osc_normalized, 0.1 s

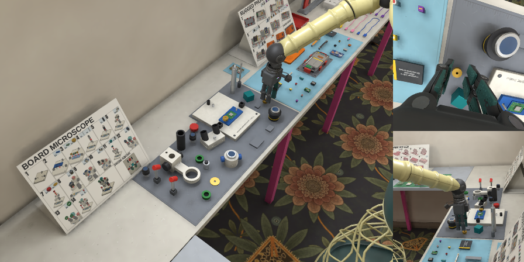R 607 -553 53, 0 0 -100, 52 86 0, 32. Camera 677 793 1204, 13 -67 -73, -98 -20 0

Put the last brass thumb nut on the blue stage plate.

[-0.001, -0.003, -0.006, 0.000, 0.000, 0.000, 0.43]
